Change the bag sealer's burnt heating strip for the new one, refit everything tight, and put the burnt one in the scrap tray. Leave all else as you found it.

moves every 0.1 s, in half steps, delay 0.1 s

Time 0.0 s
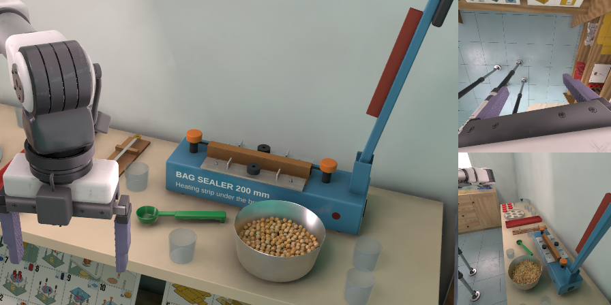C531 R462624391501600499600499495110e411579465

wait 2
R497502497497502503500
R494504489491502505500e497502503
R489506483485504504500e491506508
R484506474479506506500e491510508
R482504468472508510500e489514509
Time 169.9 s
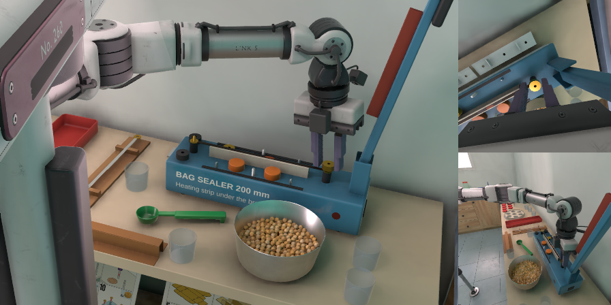C531 R556650491515599495578485439029e458595474

R500498500515606496500e500498500
R500500500515606496500
R500500500515606496500
R500502500515604496500e503498500
R500500500515604496500
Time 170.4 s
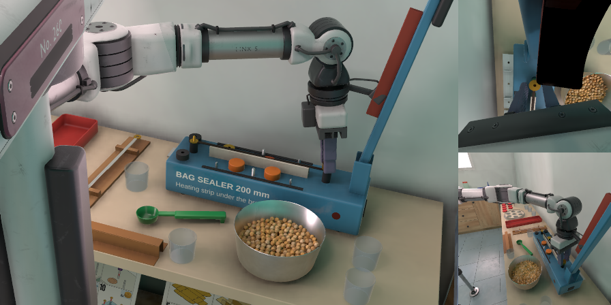C531 R556650491515599495480498402029e459595474

R500500500516606495500
R500502500515606496500e497502500
R500500500515604496500
R500498500515604496500e500498500
R500500500515606496500
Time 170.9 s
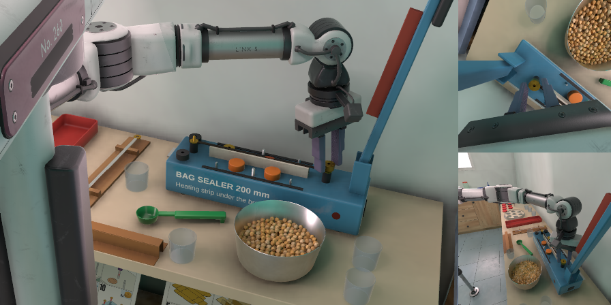C531 R556650490515599495408512464029e458596474

R500500500515606496500e500498500
R500500500515602496500
R500498500512584496500
R500500500509560498481e500498500
R500500500506538498500
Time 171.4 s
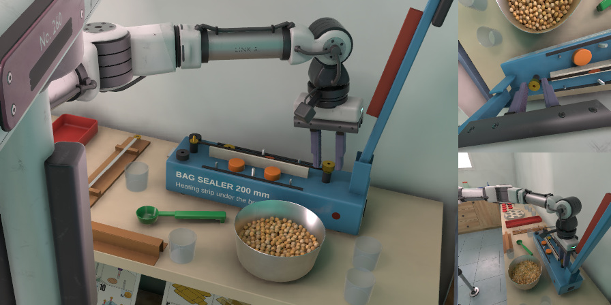C531 R556650491515599496412515545029e458596474

R500500500
R500500500497486500500
R498500501494456502500
R498500501490426503500e501494502
R500500500485406504500
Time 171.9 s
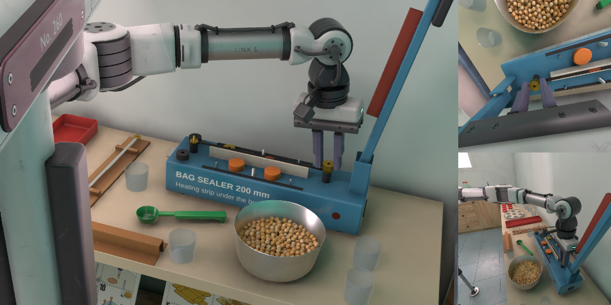C531 R556650490515599496404516522022e458595474

R498500501485396504500
R498500501485394504500e500496500
R498500501485394504500
R500502500485394504500
R500502500485394504500e503500500
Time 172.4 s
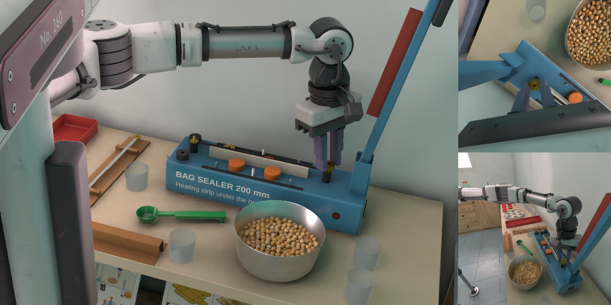C531 R556650491515599496429508430021e459596474

R500502500485396504500
R498502501485396504500e498496501
R498502501485394504500
R498502501484394505500
R498500501483394504500e500500500
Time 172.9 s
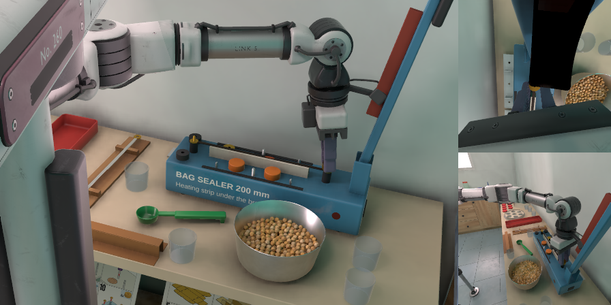C531 R556650490515599497520494402020e458595474

R500500500483394504500
R500500500483394504500e502500499
R500500500483394501500
R500500500483394501500e494498502
R498500501483394501500
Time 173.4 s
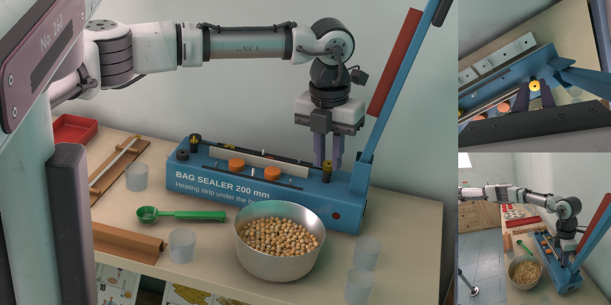C531 R556650490514599496593485465021e459594474

R498500501484394503500
R500500500484394503500e497500500
R500502500484398503500
R500502500488418502500
R498502501491440502510e498502501
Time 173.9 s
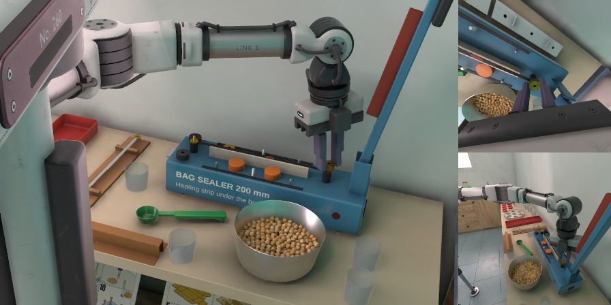C531 R556650490515599495583490555021e459595474

R498502501496462501508
R498502501498480501500
R500502500498492501500
hold
hold
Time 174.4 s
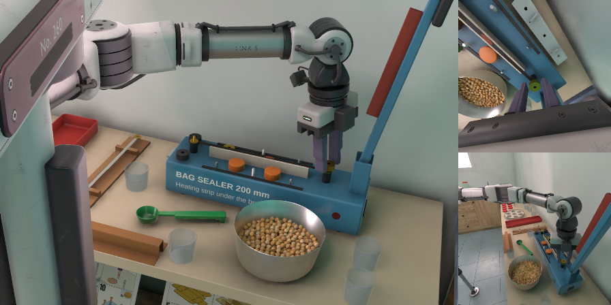C531 R556650491515599495571493570029e459595474

hold
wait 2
R500498500503522497500
R500498500507548497500
R498500501510574497500e498494501
R500500500513594497500
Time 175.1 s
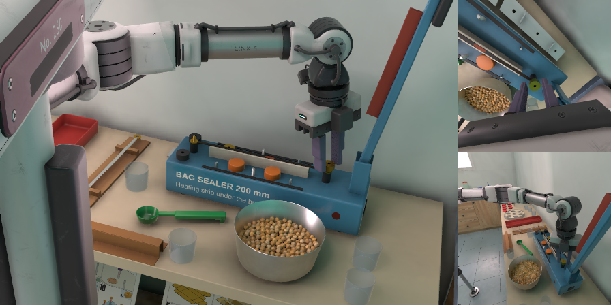C531 R556650490515599495590488542029e458595474

R500500500515602496500
R500498500515606496500e502498499
R498500501515606496500
R500502500515606496500
R500504500516604497500e500498500
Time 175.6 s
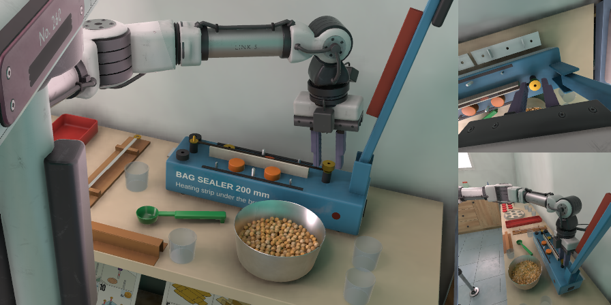C531 R556650491515599495583485447029e458596474

R500498500515604496500
R500498500515606496500
R500498500515606496500e500496500
R500502500515606496500
R500500500515606496500
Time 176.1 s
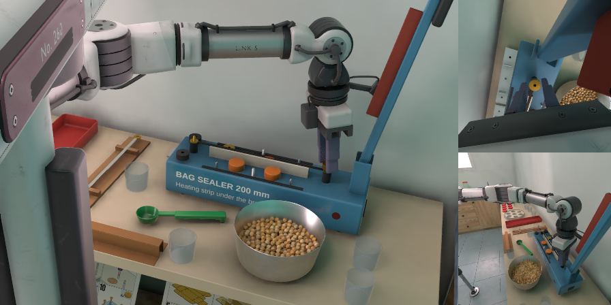C531 R556650491515599495500495400029e458595474

R500502500515604496500e503500500
R500500500515604496500
R500500500515606496500
R500500500515606496500e503498500
R500500500516606495500
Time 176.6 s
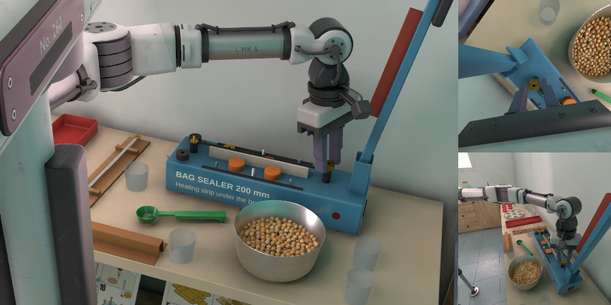C531 R556650491515599495416510446029e459595474

R500498500516606495500e498498501
R500500500515604496500
R501500502515600496500e500500500
R500502500510584497500
R500500500509562498481
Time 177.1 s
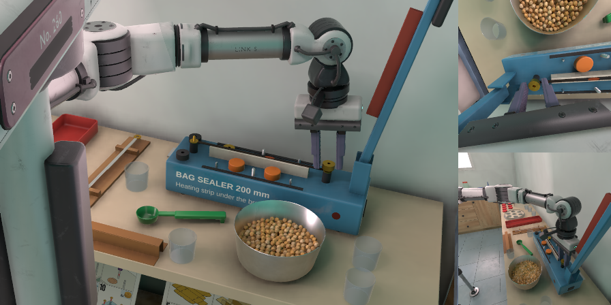C531 R556650491515599496408516536029e458596474

R500500500506538498500
hold
R500500500498486501500e500494500
R500500500494456502500
R500500500490426503500e500494500
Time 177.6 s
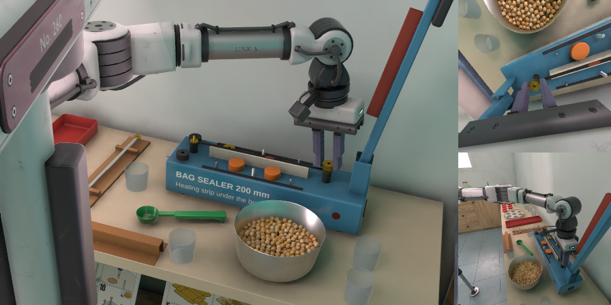C531 R556650490515599496409515538022e458595474

R500500500487406503500
R498500501485396504500
R498500501484394503500e496500501
R500500500485394504500
R500500500485396504500
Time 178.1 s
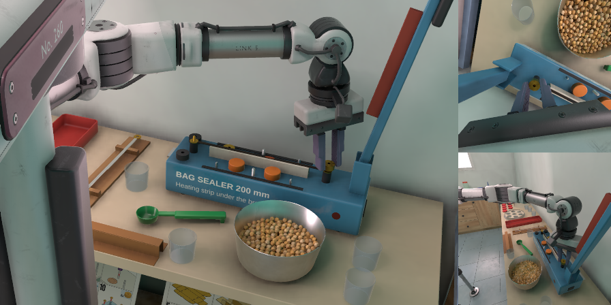C531 R556650491514599495417510446021e459595474

R500502500487396503500e498498501
R500502500487394503500
R500502500485394504500
R500502500483394504500e500496500
R500500500483394504500
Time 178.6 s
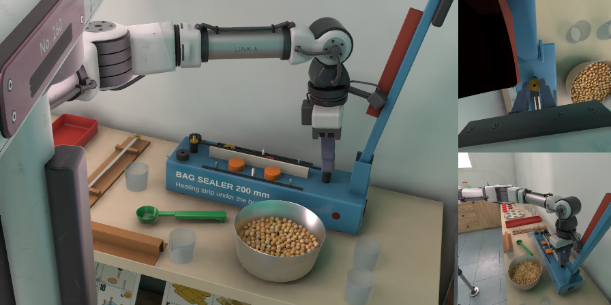C531 R556650490515599496500496400020e458595474

R500500500484394505500
R500500500483394504500e502504499
R501500502483394501500
R501500502483394501500e498498501
R501500502483394501500
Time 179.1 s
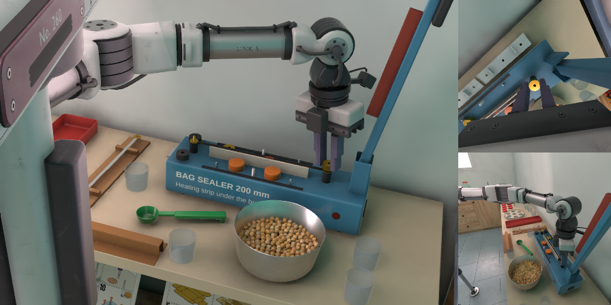C531 R556650490514599496578487439021e459595474

R500500503483394501500
R500500503484394503500e494500499
R500500503484394503500
R498500501486398501500e495498504
R498502501488416502500
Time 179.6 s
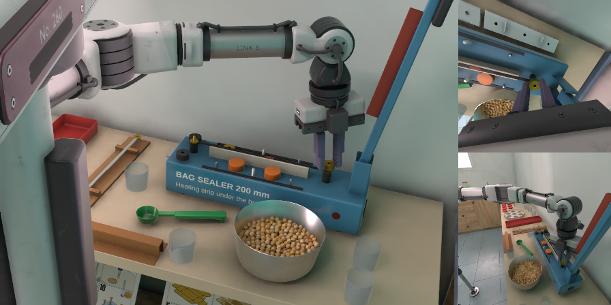C531 R556650490515599495590489543021e459595474

R498502501491440502510
R498502501496462501508
R498502501498480501500
R498502501498492501500
hold
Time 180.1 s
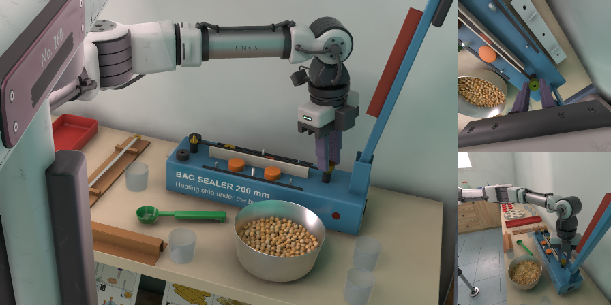C531 R556650490515599495571492570020e458595474

hold
hold
hold
hold
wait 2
R500500500504522499500
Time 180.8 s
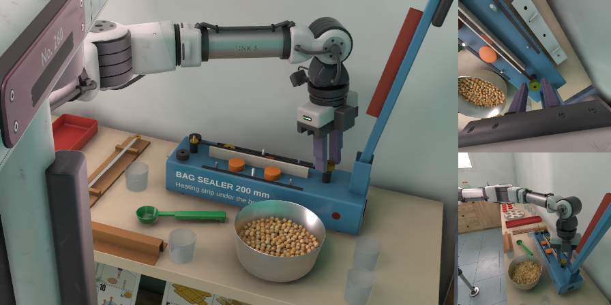C531 R556650491515599495571493570029e458595474

R500500500507548497500
R500500500510574497500
R500500500513594497500e500494500
R500500500515604496500
R500498500515604496500
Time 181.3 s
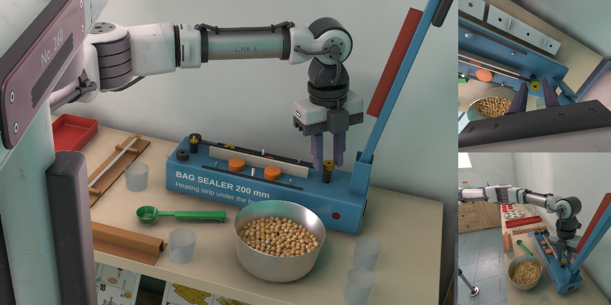C531 R556650490515599495596486524029e458596474

R500498500515604496500e500496500
R500500500515606496500
R500500500516606497500
R500502500516606497500e504500499
R500500500515606496500
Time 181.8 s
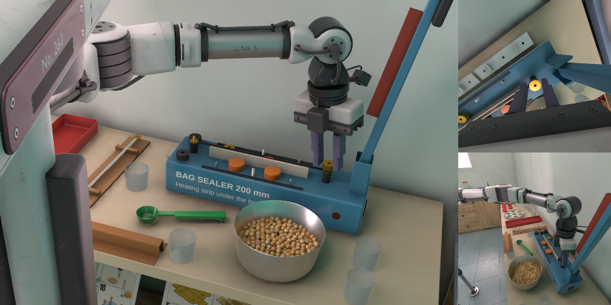C531 R556650490515599496564487424029e459596474

R500500500515604496500e500500500
R500502500515604496500
R500500500515606496500e500500500
R500500500515606496500
R500498500515606496500e498496501
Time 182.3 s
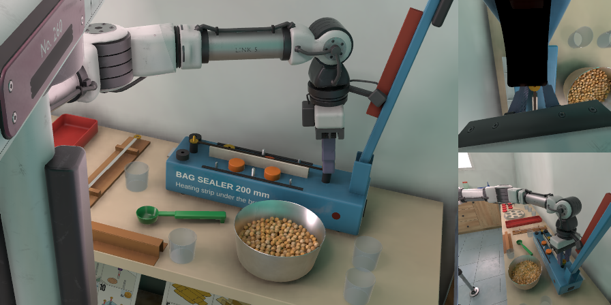C531 R556650490515599496470500404029e458596474

R500500500515606496500
R501498502515604496500e500496500
R500498500515604496500
R500500500515606496500
R500502500515606496500e500500500
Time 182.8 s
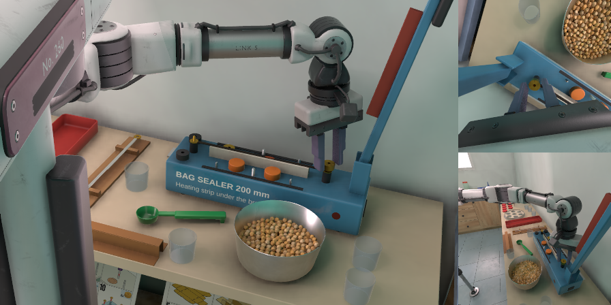C531 R556650490515599496405513473029e458596474

R500502500515602496500
R500500500512584496500
R500502500509560498481
R500500500506536498500e498496501
R500500500502516499500
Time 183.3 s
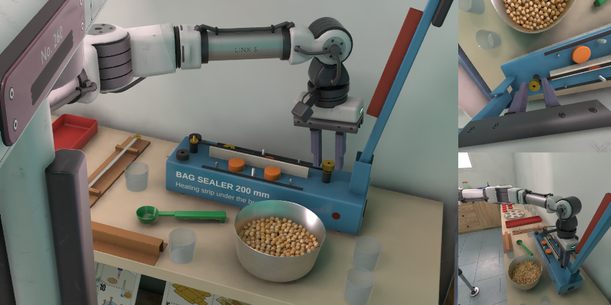C531 R556650491515599496414515548029e458596474

R498498501498486501500
R500500500494456502500
R500500500490428503500e500496500
R500500500487406503500
R500500500485396504500
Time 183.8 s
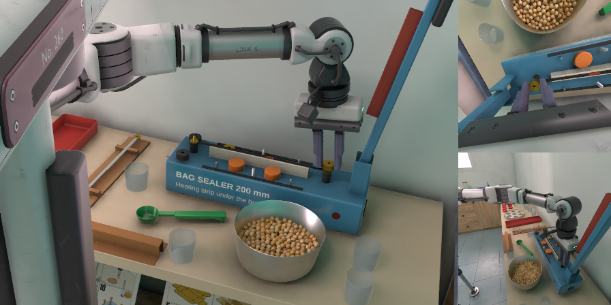C531 R556650490515599496402515513022e459596474

R498500501485394504500e500500500
R500500500485394504500
R500502500487394503500e498494501
R500502500487396503500
R500502500485396504500
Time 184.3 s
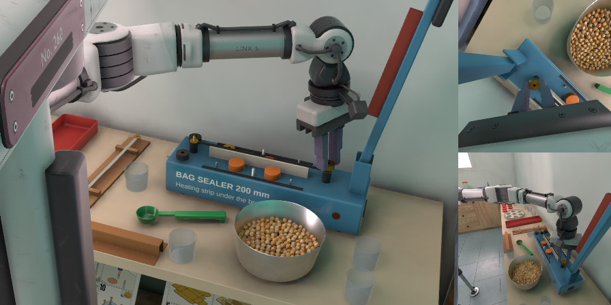C531 R556650491515599496436507423021e458595474

R500502500484394503500e498498501
R500500500484394503500
R500500500483394504500
R500500500483394504500e504504499
R501500502483394504500
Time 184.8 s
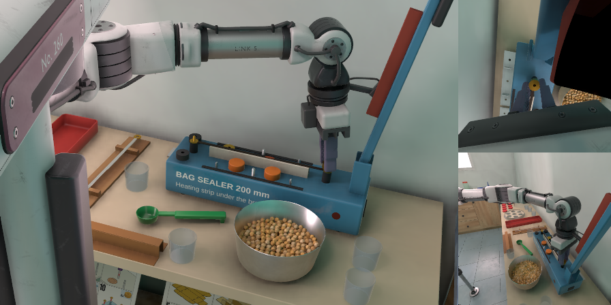C531 R556650490515599496529492405020e458596474

R501500502483394504500e499498498
R501500502483394501500
R501500502483394501500e494498502
R501500502484394503500
R500500503484394503500
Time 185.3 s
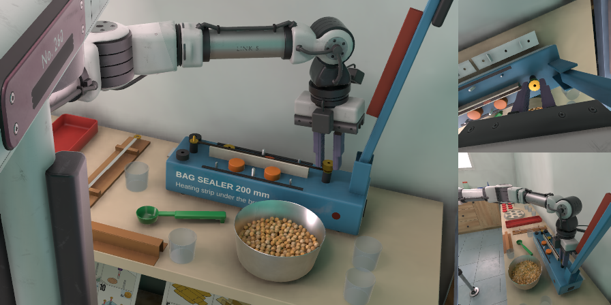C531 R556650490514599496596485474021e459595474

R500500503486394501500e494500502
R498500501486398501500
R498502501488416502500
R498502501491438502510
R498502501496462501508
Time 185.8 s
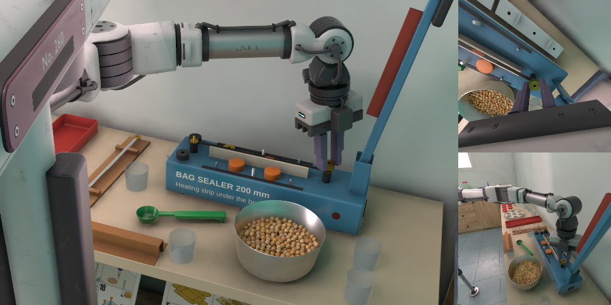C531 R556649490515599495583490555021e459596474

R498502501498480501500e498494504
R500500500498492501500
hold
R500500500
hold
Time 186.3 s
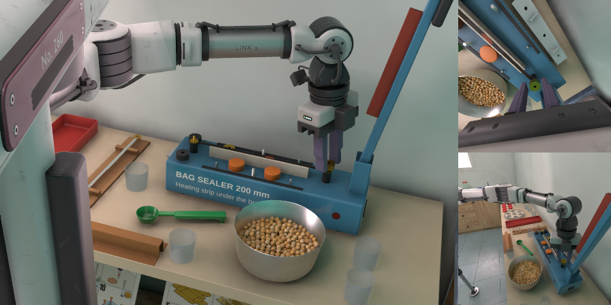C531 R556650491515599495571493570029e459595474

hold
hold
R500500500503522497500
R500500500506548498500
R500500500510574497500e500500500
R500500500513594497500
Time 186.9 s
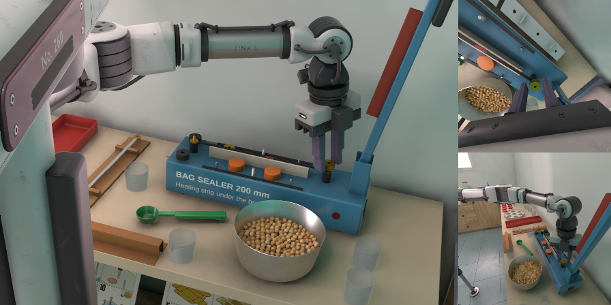C531 R556650491515599495590488543029e458596474

R500500500515604496500e497498500
R500502500515606496500
R500500500515604496500
R500500500515604496500e503500500
R500500500515606496500
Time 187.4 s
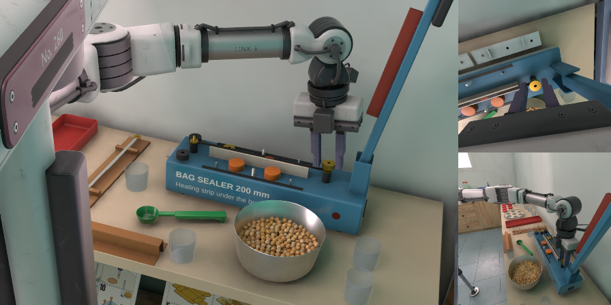C531 R556650490515599495584485447029e458596474

R500500500515606496500e500494500
R500500500515606496500
R500498500515606496500
R500500500515604496500e500502500
R500500500515604496500
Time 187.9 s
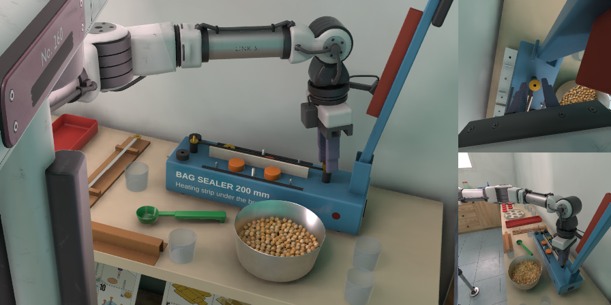C531 R556650491515599495500495400029e459596474

R500500500515606496500e500494500
R500500500515606496500
R500500500516606495500
R500502500515606496500e497500500
R500500500515604496500
